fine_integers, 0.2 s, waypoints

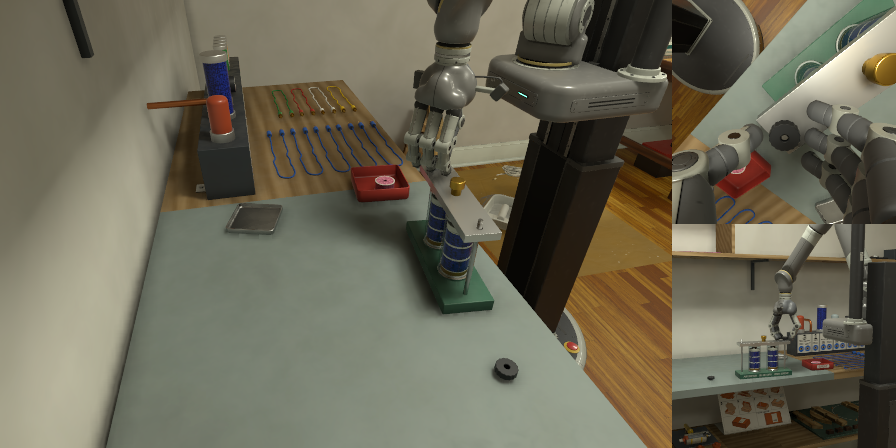R 411 207 189, 0 0 -100, 76 65 0, 42, tips 0 -34 176, 30 31 178, 0 32 178, -30 31 178. Base. Camera 781 907 548, -19 -81 -56, -97 23 -1
41150,20733,18895,13058,28549,-33,4241,0,-3392,17562,3035,3102,17797,0,3180,17832,-3034,3104,17779,0,0,0

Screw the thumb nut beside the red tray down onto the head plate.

41244,20699,18884,6569,30695,-27,4188,0,-3443,17542,3034,3130,17763,0,3222,17755,-3034,3137,17787,-4,2,3
